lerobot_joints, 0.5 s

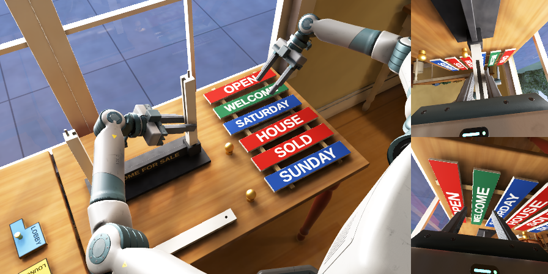R joints 37 68 -41 74 111 -71 -78, 595 -522 66, 23 57 -79, -93 38 0, 74. L joints 64 10 -64 60 -63 73 104, 646 -137 159, -33 -81 -48, 93 -37 0, 30. Torso joints 718. Base. Camera 179 340 951, 39 -47 -79, -78 -63 -2
{"right_j1.pos": 36.9, "right_j2.pos": 68.1, "right_j3.pos": -41.4, "right_j4.pos": 73.9, "right_j5.pos": 111.1, "right_j6.pos": -71.5, "right_j7.pos": -77.6, "right_grip.pos": 58, "left_j1.pos": 64.3, "left_j2.pos": 10.1, "left_j3.pos": -64.3, "left_j4.pos": 60.1, "left_j5.pos": -63.4, "left_j6.pos": 73.4, "left_j7.pos": 103.7, "left_grip.pos": 23, "t1.pos": 717.7, "forward.pos": 0.0, "left.pos": 0.0, "turn_left.pos": 0.0}

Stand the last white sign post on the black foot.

{"right_j1.pos": 35.8, "right_j2.pos": 66.3, "right_j3.pos": -41.7, "right_j4.pos": 72.6, "right_j5.pos": 110.3, "right_j6.pos": -69.9, "right_j7.pos": -78.6, "right_grip.pos": 58, "left_j1.pos": 63.1, "left_j2.pos": 9.3, "left_j3.pos": -64.6, "left_j4.pos": 57.7, "left_j5.pos": -63.5, "left_j6.pos": 73.4, "left_j7.pos": 101.2, "left_grip.pos": 0, "t1.pos": 717.7, "forward.pos": -0.1, "left.pos": -0.1, "turn_left.pos": 0.0}
